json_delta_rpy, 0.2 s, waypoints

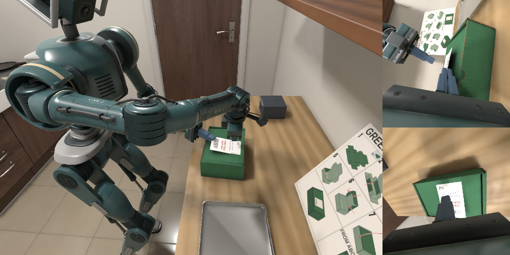R 543 -4 912, 1 33 -94, -4 -94 -33, 0. L 458 32 873, 87 -47 -16, -15 6 -99, 0. Base. Camera 522 -664 1417, -17 80 -57, 98 16 -6

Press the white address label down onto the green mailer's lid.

{"right": {"position": {"x": -1.8, "y": 2.0, "z": -36.4}, "rotation": {"roll": 0.0, "pitch": -0.1, "yaw": 0.0}}, "left": {"position": {"x": -3.6, "y": 0.1, "z": -0.8}, "rotation": {"roll": -0.1, "pitch": 0.1, "yaw": 0.7}}, "base": {"forward": 0.1, "left": 0.2, "turn_left": 0.0}}
